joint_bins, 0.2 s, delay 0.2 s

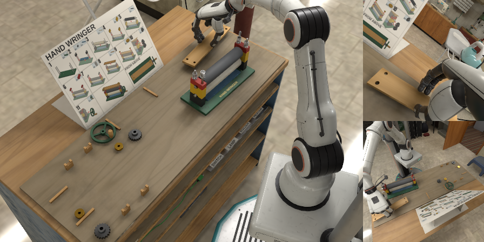R joints 56 33 83 27 48 -78, 537 -517 66, 2 4 -100, 96 -27 1, 34, tips 21 40 176, 33 94 177, 9 98 178, -14 60 82, -31 59 74. Torso joints 410. Camera 212 754 1172, 20 -59 -78, -94 -33 1

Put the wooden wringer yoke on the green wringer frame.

127 113 130 117 139 137 37 128 128 128 128 128 128 128 128 128 128 128 127 128 128 127 128
